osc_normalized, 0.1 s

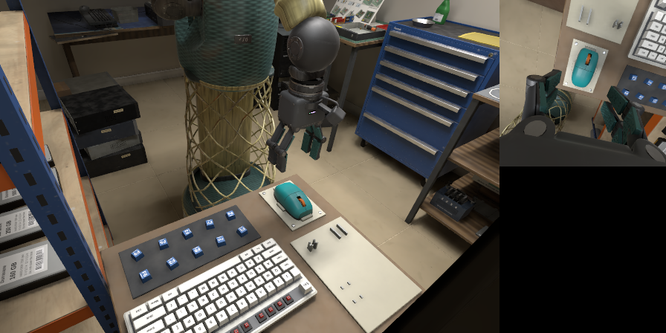R 757 -23 137, 1 0 -100, 28 -96 0, 80. Camera 1224 -267 511, -75 23 -62, 26 96 4

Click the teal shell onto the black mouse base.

[-0.037, -0.008, 0.062, 0.000, 0.000, 0.000, -0.43]
